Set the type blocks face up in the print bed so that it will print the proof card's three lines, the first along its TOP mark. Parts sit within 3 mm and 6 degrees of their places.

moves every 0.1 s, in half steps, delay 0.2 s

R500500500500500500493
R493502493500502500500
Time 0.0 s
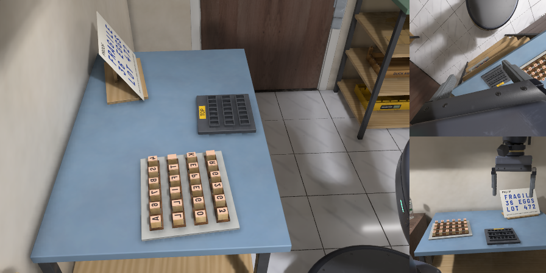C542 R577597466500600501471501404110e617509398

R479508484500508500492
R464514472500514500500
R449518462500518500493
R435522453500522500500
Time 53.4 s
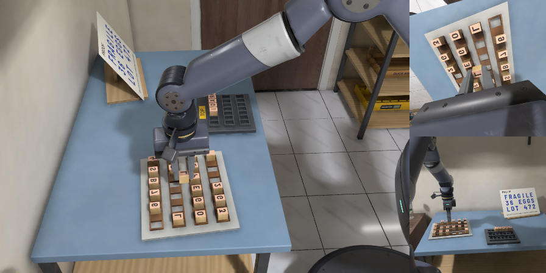C542 R486656397500600500401500488021e553547387

R530496596
R529498598500504500500
R529498598
R530498596500504500500
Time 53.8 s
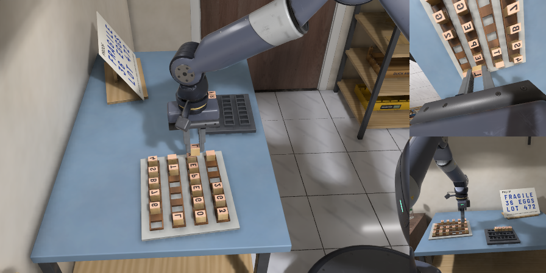C542 R493656418500600500400500491021e556546398

R530500596
R529502595502504501500
R529502595502504501500
R526504581
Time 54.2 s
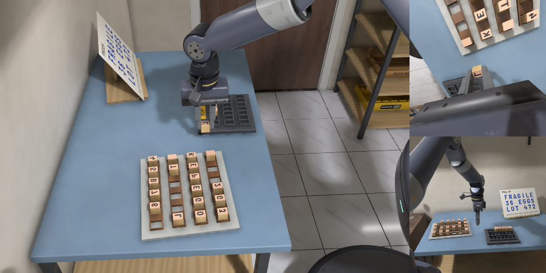C542 R499656440500600500400500493021e559547409

R521506564500502500500
R513506542
R509506527
R505504510
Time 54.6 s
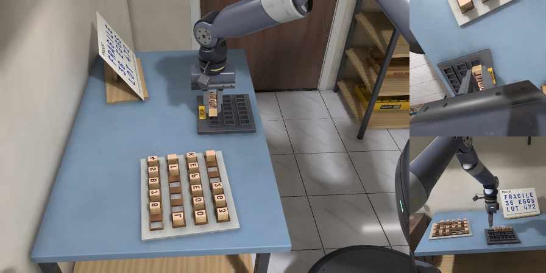C542 R504657457500600500400500496021e562551420

hold
hold
hold
hold
hold
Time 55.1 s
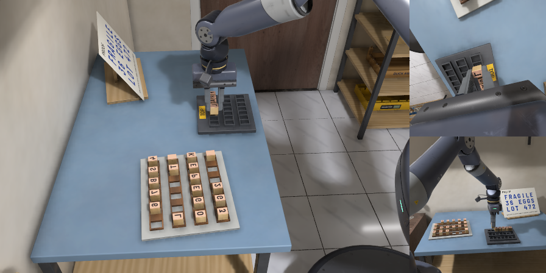C542 R504658458500600500400500496021e562551421

hold
R501498498
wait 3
R502508501500502500500
R502518501
R502520501
R502518501
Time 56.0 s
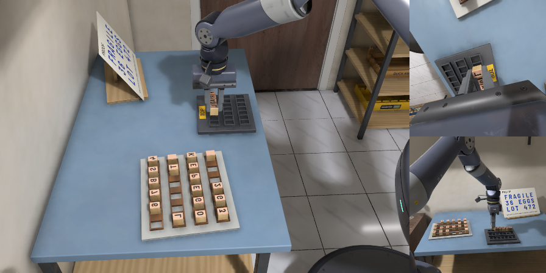C542 R504660458500600500400500496021e562553421

R503516499
R503512499
R501510498
R500510500
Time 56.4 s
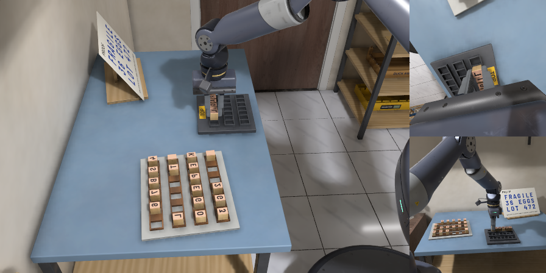C542 R504664459500600500400500496021e561554422

hold
hold
R503500499500500500510
hold
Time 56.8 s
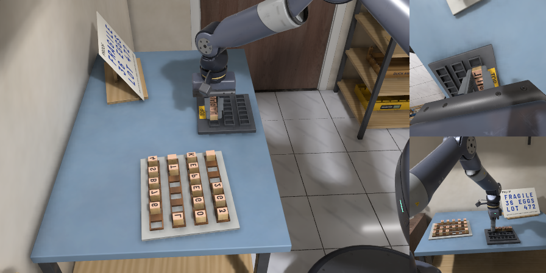C542 R504665459500600500400500496021e560556422

hold
hold
R503496499
R500482500
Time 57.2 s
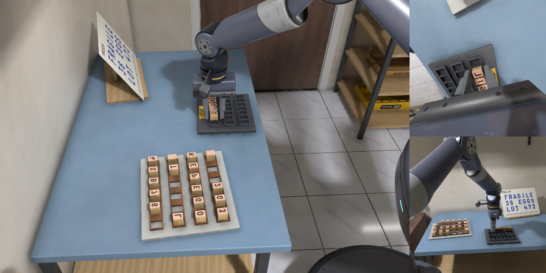C542 R504665459500600500400500496031e560556422

R499468497
R497468483
R492478464500498500500
R486484445500496500500
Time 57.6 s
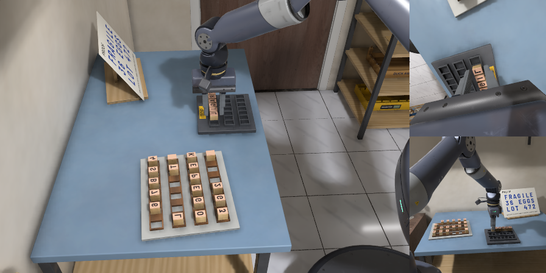C542 R504660457500600500400500497031e561553421

R483484431500496500500
R480486420500496500500
R478492416500496500500
R477496414500494500500
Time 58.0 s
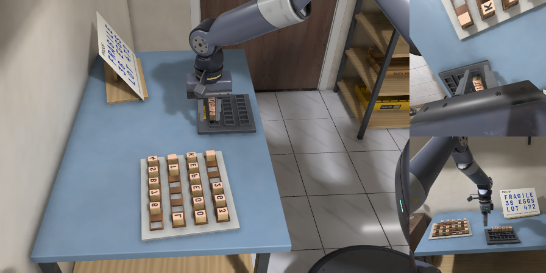C542 R500658443500600500400500494031e560548413

R478500416500494500500
R479502415499496502500
R478504416499496502500
R482508429500496500500
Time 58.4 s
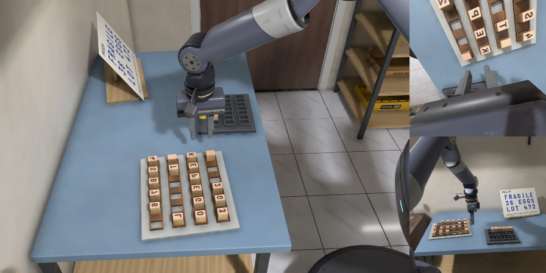C542 R495658427500600500400500490031e558547405

R485514442500496500500
R491514463
R495512478
R499508490
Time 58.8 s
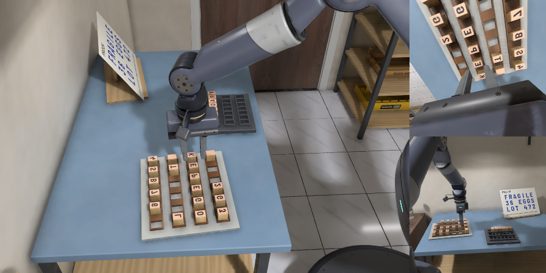C542 R491661411500600501401500487031e554548396

hold
hold
hold
hold
hold
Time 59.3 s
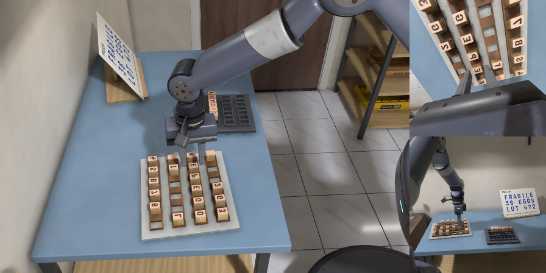C542 R490662410500600500401500487031e553549395

hold
R502498501
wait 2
R503510502
R504520501500498500500
R504522501
R503518499500500500483
R502510501
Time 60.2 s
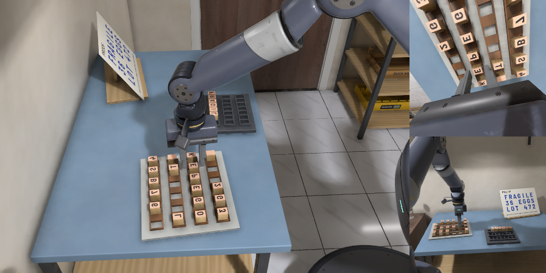C542 R490665410500600500401500486031e552551396

R502502501
hold
hold
hold
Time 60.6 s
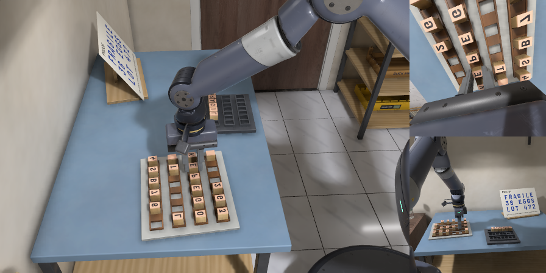C542 R490667410500600500401500487021e552552396

R502500501500500500490
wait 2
R502488501
R502474501
R503464499
R503462502
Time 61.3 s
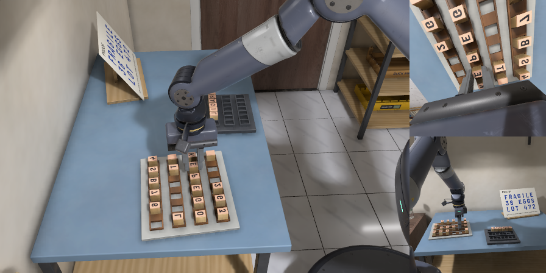C542 R490665410500600500401500487021e552552396

R507468519
R513478539500502500500
R521484559500504500500
R526484577500506500500
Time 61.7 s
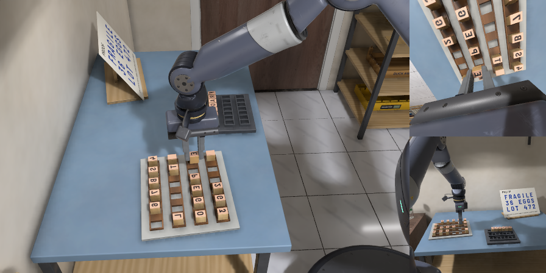C542 R492658414500600500401500487021e555547397

R529488588500506500500
R531496592500506500500
R533500593500506500500
R531502592500506500500
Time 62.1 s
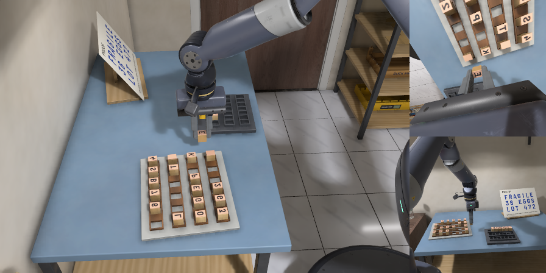C542 R497656430500600500400500491021e558546404

R527504580
R522506562502504501500
R516506541
R510506525
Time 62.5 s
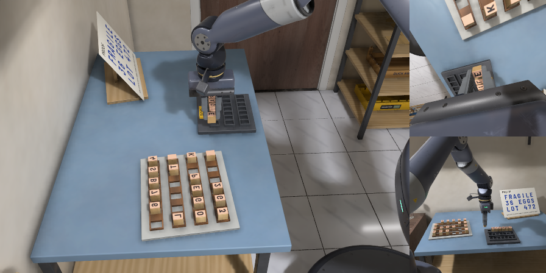C542 R503657450500600500400500495021e562548416

R505504510
hold
hold
hold
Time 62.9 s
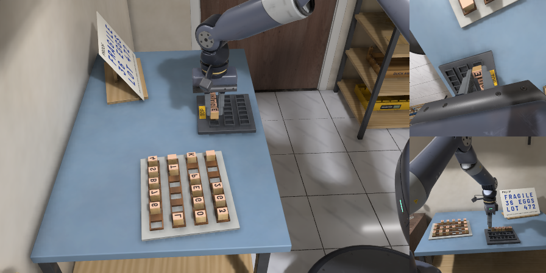C542 R504658453500600500400500496021e562549418

hold
R502508501
R502516501500502500500
R502520501
R503518499
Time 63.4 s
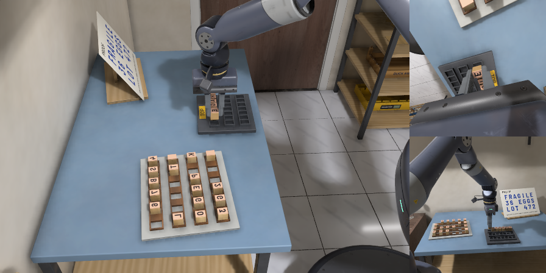C542 R504660454500600500400500496021e562550419

R503514499
R501512498
R501512498
R502512501
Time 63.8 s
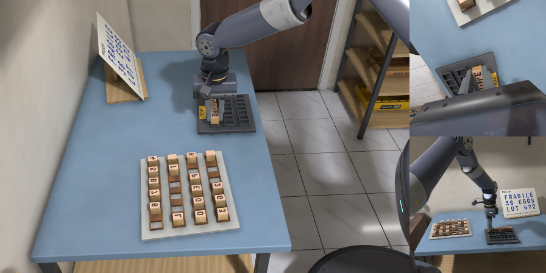C542 R504664453500600500400500497021e561552419

hold
hold
R503500499500500500510
hold
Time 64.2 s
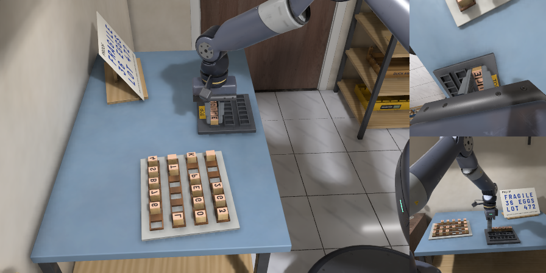C542 R504665454500600500400500497021e560553420

hold
hold
R502494501
R500480500
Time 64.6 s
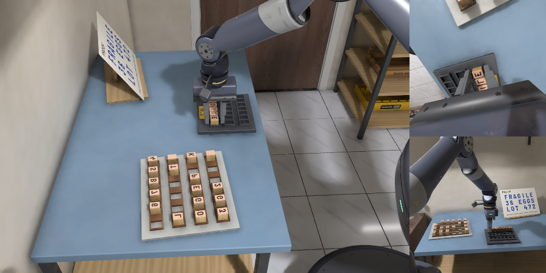C542 R504666454500600500400500497031e560554420

R501468496
R503470481
R503478462500498500500
R503482437
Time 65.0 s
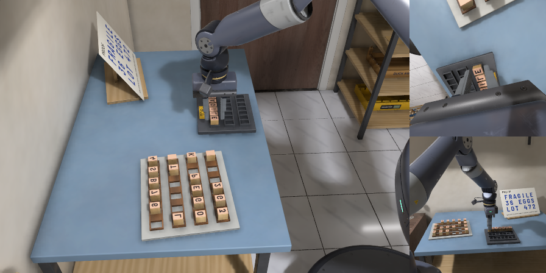C542 R504660452500600500400500497031e562550418

R504484421500496500500
R506488411
R505492405500498500500
R504496402500496500500
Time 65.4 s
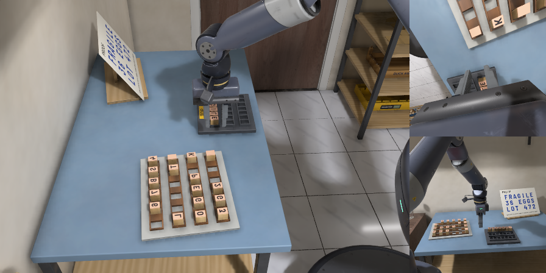C542 R505658438500600500400500494031e562545412

R506498403
R507498402499496502500
R506498403499496502500
R506498403498496499500
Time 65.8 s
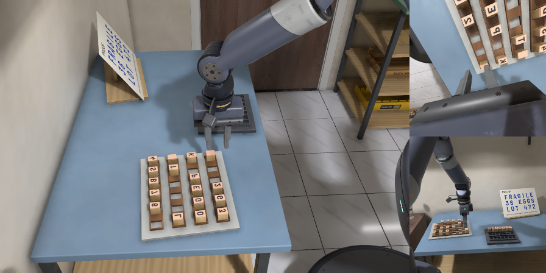C542 R505657414500600501400500492031e562538397

R506498403
R506502403500496500500
R506506406
R505510420
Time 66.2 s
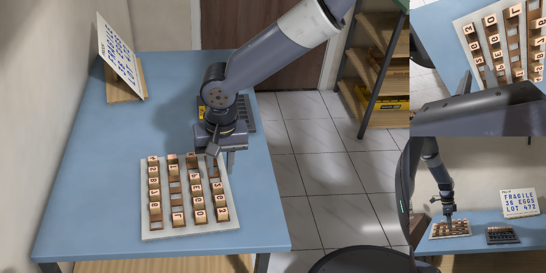C542 R506657393500600501401500489031e562536386

R503512437498498499500
R502514456
R503514473499498502500
hold
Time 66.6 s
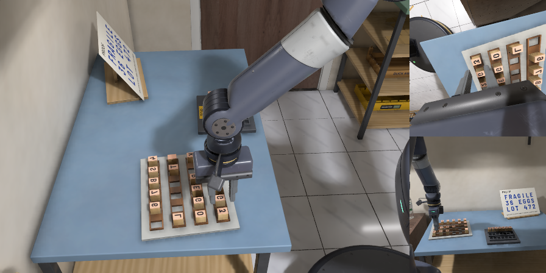C542 R507660379501600500401501488031e561537379

hold
R502498501
hold
hold
R503510499
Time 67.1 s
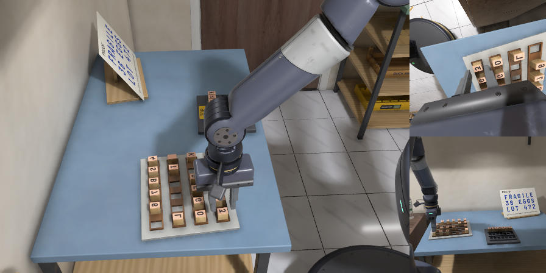C542 R507662377500600500401500487031e560537377

R503522499
R503522499
R502516501500500500484
R502508501
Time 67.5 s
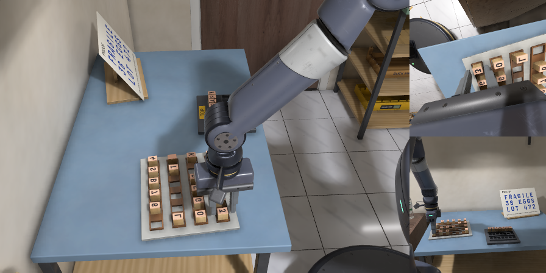C542 R507665376500600500401500487031e559539377

R502504501
hold
hold
hold
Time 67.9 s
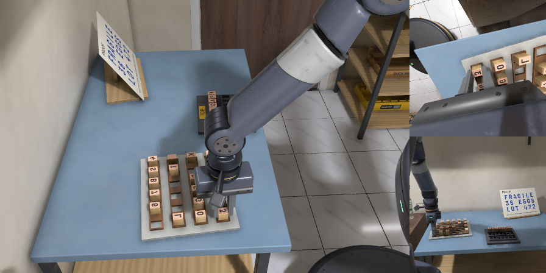C542 R507666376500600500401500487021e557540377

R502500501500500500490
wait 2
R502490501
R502476501
R502464501
R502462504
R503468521
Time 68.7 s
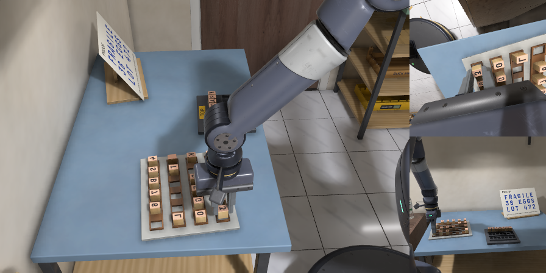C542 R507663376500600500401500487021e559539377

R505476544
R506482568
R507484588500502500500
R509488599500504500500
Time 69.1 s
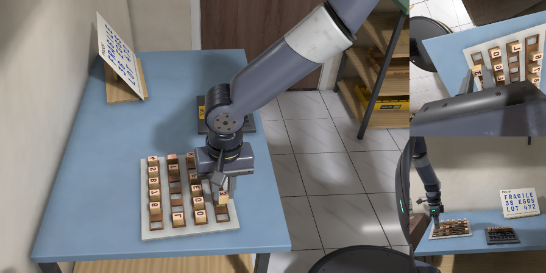C542 R507657385500600500401500487021e563535382

R509494604
R508498605500502500500
R507498607500504500500
R508498608
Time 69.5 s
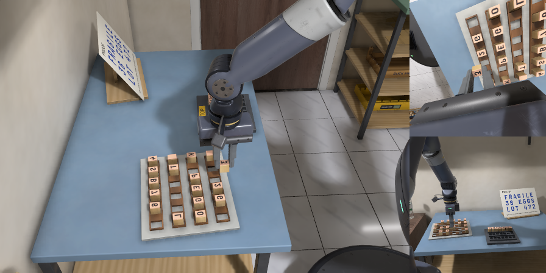C542 R509655408500600499401500489021e564535394

R508498608502502501500
R509500606502502501500
R508500605501502498500
R508498605500504500500
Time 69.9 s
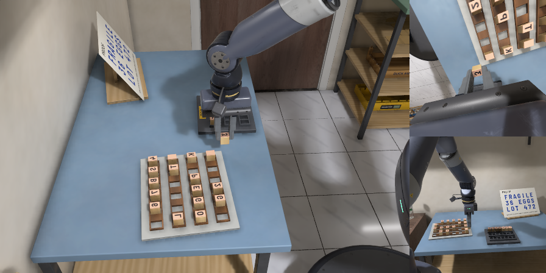C542 R510655431500600500400500491021e566538407

R508500605
R508500605502502501500
R509500606503502499500
R509500606502504501500
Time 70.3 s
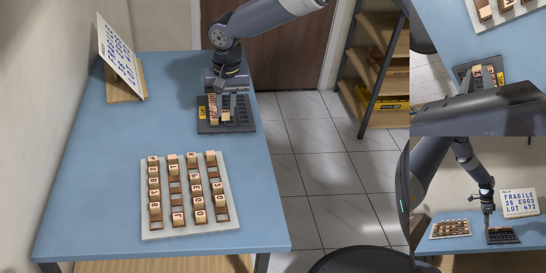C542 R512655452500600499400500493021e566542416

R507502603
R507504588500502500500
R506506571
R504508548
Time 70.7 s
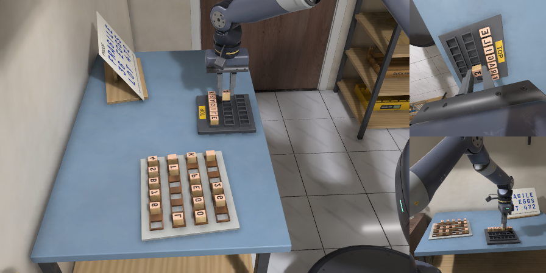C542 R513656475500600500400500495021e568551428

R503506528502502501500
R502502511
hold
hold
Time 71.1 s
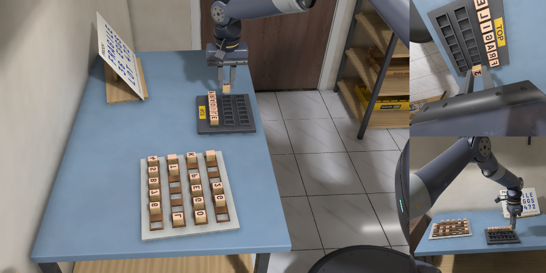C542 R514657484500600500400500496021e568558434

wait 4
R501498498
hold
hold
R501508498
R503518499
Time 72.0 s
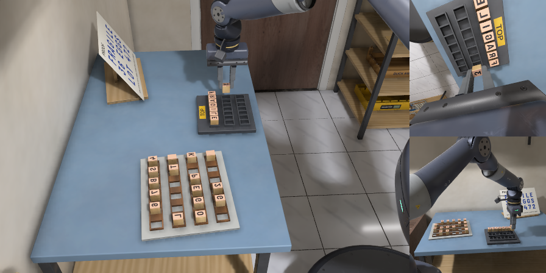C542 R514658484500600500400500496021e568558434

R502522501
R502518501
R501514498
R501512498
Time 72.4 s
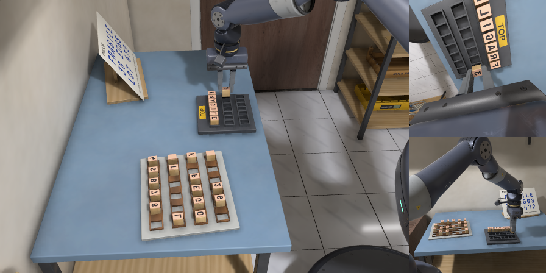C542 R514662484500600500400500496021e567560435

R501512498
R503510499
hold
hold
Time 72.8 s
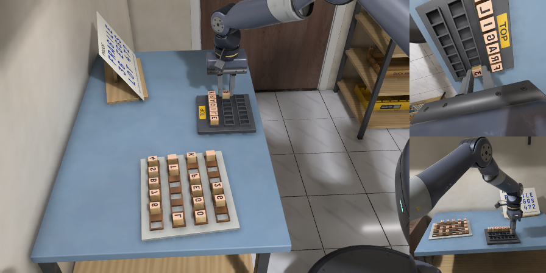C542 R514665484500600500400500496021e567562435

R501498498
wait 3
R503498499500500500510
hold
hold
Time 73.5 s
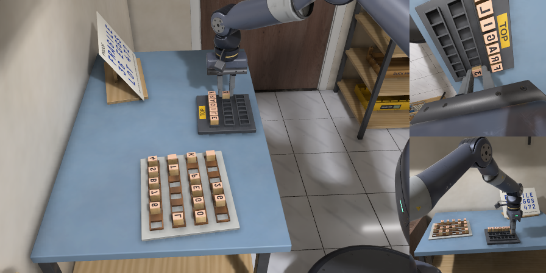C542 R514665484500600500400500496026e567562435

hold
R500492500
R500480500
R498470492
R492474476
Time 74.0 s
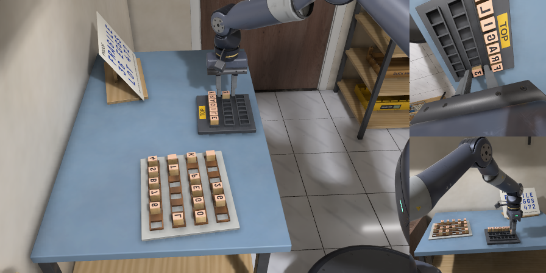C542 R514664484500600500400500496031e567561435

R483482456
R475484436500498500500
R470484418
R465488410500498500500
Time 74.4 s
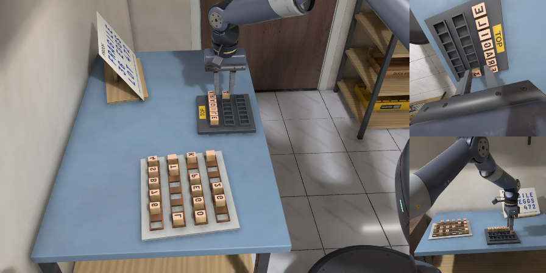C542 R511659479500600500400500496031e566557432

R463494407500498500500
R463498407500498500500
R463498407500496500500
R463498407
